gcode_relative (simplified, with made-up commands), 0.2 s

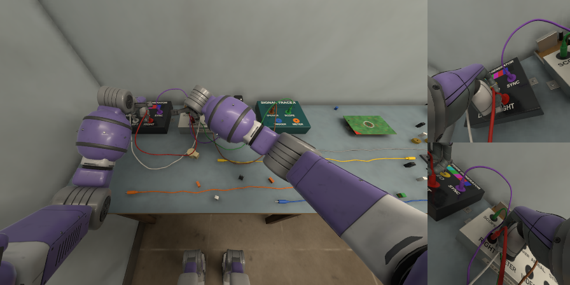R 607 80 859, 6 1 -100, 98 20 6, 0, tips 16 43 104, 19 52 107, 6 44 65, -10 42 58. L 606 293 870, 6 1 -100, -97 -22 -6, 0, tips 17 -36 105, 19 -55 106, 6 -44 68, -10 -41 61. Base. Head 0 55. Camera 149 -1 1326, 57 0 -82, 0 -100 0

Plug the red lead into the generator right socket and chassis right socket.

T1 M100 (thumb) -0.1 1.1 -0.9
T1 M100 (index) -0.1 -1.4 -1.1
T1 M100 (ring) 0.0 1.0 -0.9
T2 G91 G1 X1.4 Y-0.2 Z6.6 A0.0 B0.0 C0.0 S0.1
T2 M100 (thumb) 0.0 -2.0 -0.9
T2 M100 (index) -0.1 1.1 -1.0
T2 M100 (ring) 0.0 -1.0 -0.2
